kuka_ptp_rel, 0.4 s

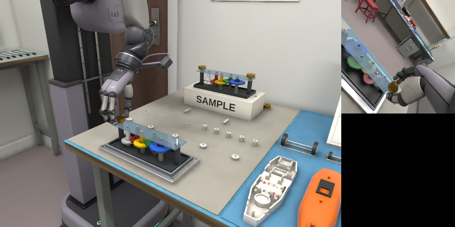R joints 131 5 3 125 93 43 -9, 373 -253 77, 0 1 -100, 2 -100 -1, 30, tips 12 18 104, 20 60 105, 5 60 105, -9 34 56. Torso joints 791. Base. Camera 822 -649 342, -55 73 -40, 80 60 0

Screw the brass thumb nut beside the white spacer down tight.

PTP_REL {A1 0.04, A2 0.03, A3 0.02, A4 0.05, A5 0.03, A6 0.01, A7 -0.10}
GRIP(19.8)
SET_thumb({thumb_x 0.1, thumb_y 0.6, thumb_z 0.1})
SET_index({index_x 0.0, index_y -6.6, index_z 0.0})
SET_middle({middle_x 0.0, middle_y -4.6, middle_z 0.0})
